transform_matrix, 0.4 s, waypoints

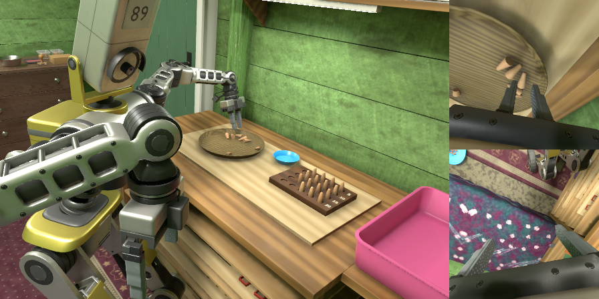R 318 -346 254, 0 0 -100, 0 100 0, 110. L 242 698 65, 30 -19 -93, 52 86 0, 25. Base. Camera 487 -716 636, -18 88 -43, 97 23 6
right matrix: -1.000 0.000 0.000 0.318 0.000 1.000 0.000 -0.346 0.000 0.000 -1.000 0.254; gripper: 0.110
left matrix: -0.800 0.518 0.305 0.242 0.482 0.856 -0.190 0.698 -0.359 -0.005 -0.933 0.065; gripper: 0.025
base: 0.000 0.000 0.000

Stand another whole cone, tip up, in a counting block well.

right matrix: -1.000 0.000 0.000 0.318 0.000 1.000 0.000 -0.347 0.000 0.000 -1.000 0.254
left matrix: -0.798 0.521 0.304 0.243 0.485 0.854 -0.188 0.698 -0.358 -0.003 -0.934 0.061
